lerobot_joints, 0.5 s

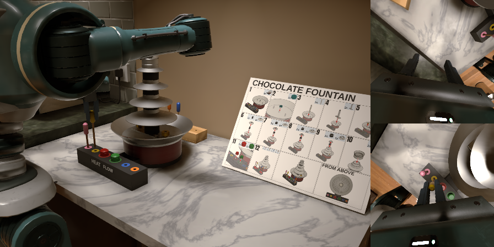R joints 93 13 -100 130 -109 74 65, 275 44 167, 17 24 -96, 82 -57 1, 13. L joints 121 64 -123 116 -79 75 -13, 409 280 212, 4 -8 -100, -86 -50 1, 64. Torso joints 505. Base. Camera -318 -813 487, 73 60 -32, 64 -77 1
{"right_j1.pos": 93.2, "right_j2.pos": 12.7, "right_j3.pos": -99.8, "right_j4.pos": 129.9, "right_j5.pos": -109.3, "right_j6.pos": 73.7, "right_j7.pos": 65.0, "right_grip.pos": 12, "left_j1.pos": 121.0, "left_j2.pos": 63.9, "left_j3.pos": -123.3, "left_j4.pos": 115.9, "left_j5.pos": -78.7, "left_j6.pos": 75.2, "left_j7.pos": -13.0, "left_grip.pos": 58, "t1.pos": 505.1, "forward.pos": 0.0, "left.pos": 0.0, "turn_left.pos": 0.0}

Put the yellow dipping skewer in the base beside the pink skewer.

{"right_j1.pos": 92.5, "right_j2.pos": 12.9, "right_j3.pos": -100.7, "right_j4.pos": 130.1, "right_j5.pos": -110.5, "right_j6.pos": 73.5, "right_j7.pos": 65.3, "right_grip.pos": 10, "left_j1.pos": 121.0, "left_j2.pos": 63.9, "left_j3.pos": -123.3, "left_j4.pos": 115.9, "left_j5.pos": -78.7, "left_j6.pos": 75.2, "left_j7.pos": -13.0, "left_grip.pos": 58, "t1.pos": 505.1, "forward.pos": 0.0, "left.pos": 0.0, "turn_left.pos": 0.0}
